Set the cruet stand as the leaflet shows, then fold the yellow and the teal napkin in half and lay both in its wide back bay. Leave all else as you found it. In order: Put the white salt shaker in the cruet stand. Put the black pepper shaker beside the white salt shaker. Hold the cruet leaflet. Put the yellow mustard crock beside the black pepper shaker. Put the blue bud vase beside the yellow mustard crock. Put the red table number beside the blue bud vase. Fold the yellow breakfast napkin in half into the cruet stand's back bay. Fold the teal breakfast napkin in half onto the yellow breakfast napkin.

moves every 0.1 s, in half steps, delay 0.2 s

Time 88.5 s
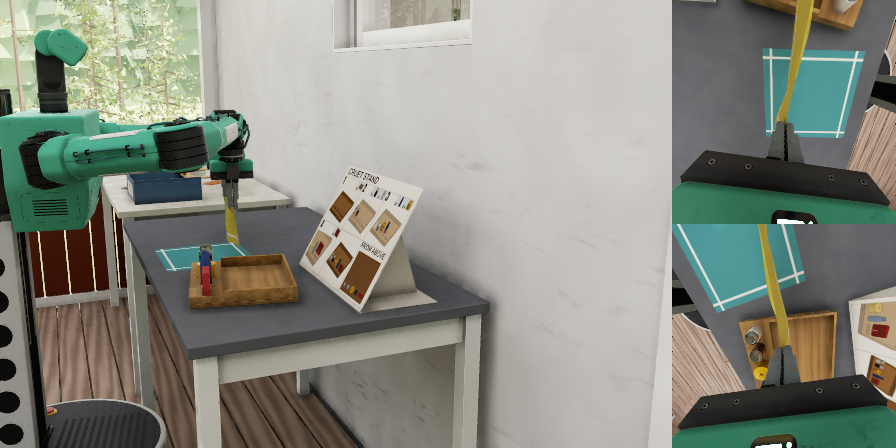C512 R432590713500600501597500523002e418538624 L420590764500600500403500477002e383553851

R509498403498504500500e446504424 L515498405498504500500
R509498403500504500500e442506428 L515498405498504500500e542490417
R507498403500504500500 L515498405500504498500
R507500403 L515500407500504498500
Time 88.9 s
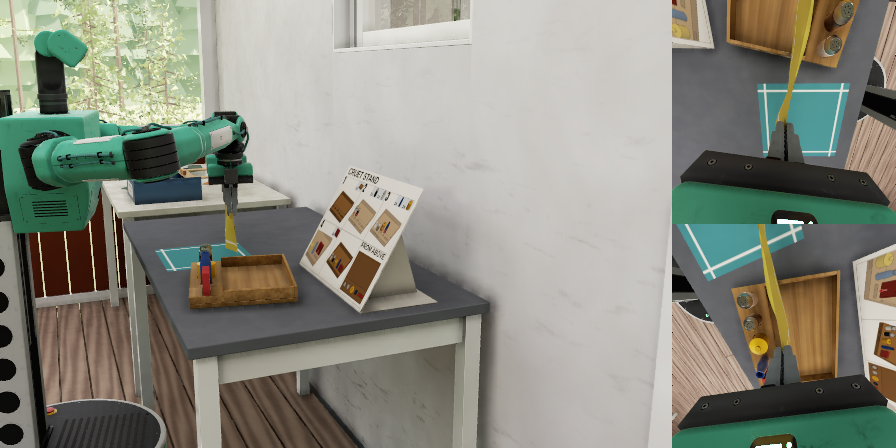C512 R434590692500600501598500520002e407540606 L423590743499600500402499480002e395553833

R509502405498504500500 L515502407
R510508417 L512508417
R509514429 L509514429498502500500
R506520443 L508522445
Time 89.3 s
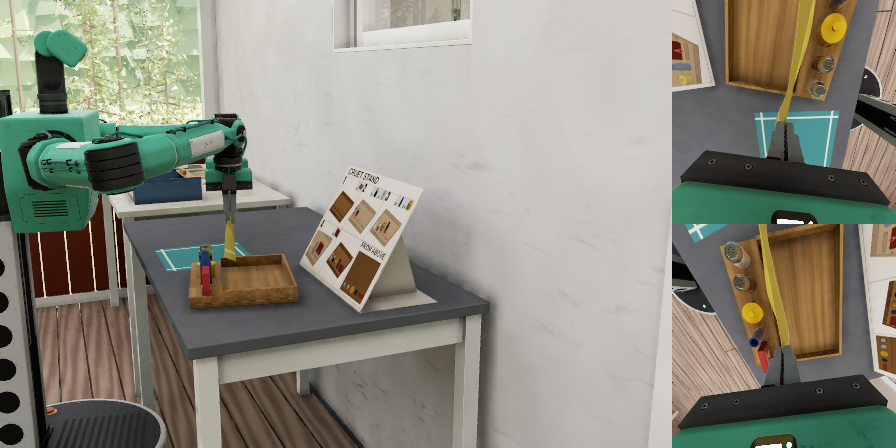C512 R436590670500600501598500518002e393543591 L427590722500600501402500482002e402551813

R505526458 L507528459
R504536472 L504538472500500498500
R505544484e489504493 L505544484
R516542495e504506502 L516542497
